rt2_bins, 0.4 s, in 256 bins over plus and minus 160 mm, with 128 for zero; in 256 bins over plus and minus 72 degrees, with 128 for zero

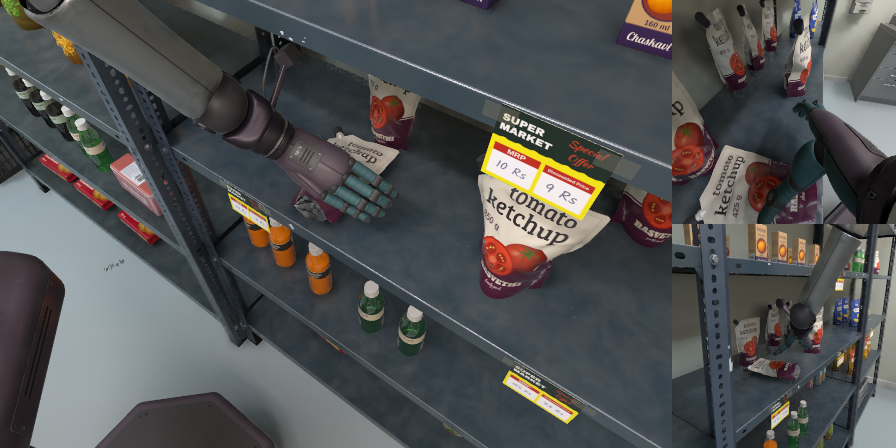R 286 -503 1011, 38 -42 -82, -75 -66 -2, 96, tips 15 -37 106, 21 130 106, 4 130 108, -12 131 104, -30 123 86. Camera -241 -441 1583, 60 -4 -80, -12 -99 -5

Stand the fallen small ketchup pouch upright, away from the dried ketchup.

0 139 133 124 133 133 132 0 128 128 128 128 128 128 128 128 128 128 128 128 128 128 128
